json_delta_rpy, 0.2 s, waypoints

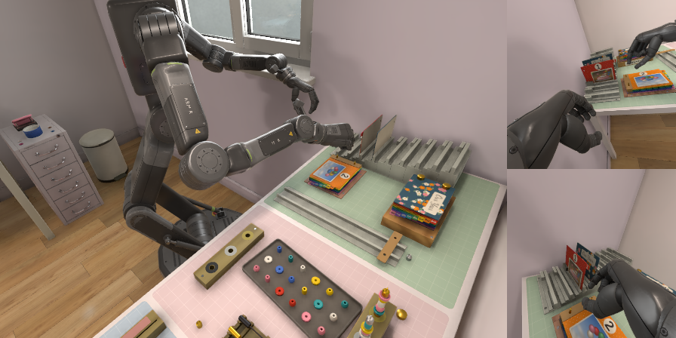R 495 -306 117, 45 35 -82, 88 -34 34, 9, tips 15 30 124, 15 64 125, 6 43 74, -10 40 66, -21 39 59. L 491 -41 116, -6 -37 -93, -80 58 -18, 31, tips 15 -24 124, 21 -70 125, 4 -69 125, -12 -70 122, -28 -72 109. Base. Camera 1 -998 644, 21 77 -60, 95 -31 -7

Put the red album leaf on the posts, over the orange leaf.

{"right": {"position": {"x": 13.6, "y": -2.7, "z": 5.7}, "rotation": {"roll": 11.0, "pitch": -1.2, "yaw": -9.7}, "thumb": {"thumb_x": -0.1, "thumb_y": 0.2, "thumb_z": 0.0}, "index": {"index_x": 0.0, "index_y": 0.2, "index_z": -0.3}, "middle": {"middle_x": -0.1, "middle_y": 0.3, "middle_z": 0.2}, "ring": {"ring_x": 0.0, "ring_y": -0.1, "ring_z": 0.1}, "little": {"little_x": 0.1, "little_y": 0.2, "little_z": 0.1}}, "left": {"position": {"x": 0.0, "y": 0.0, "z": -0.1}, "index": {"index_x": 0.0, "index_y": -0.4, "index_z": -0.3}, "middle": {"middle_x": 0.0, "middle_y": -0.4, "middle_z": 0.2}, "little": {"little_x": 0.1, "little_y": 0.1, "little_z": 0.0}}, "base": {"forward": -0.1, "left": -0.1, "turn_left": 0.0}}
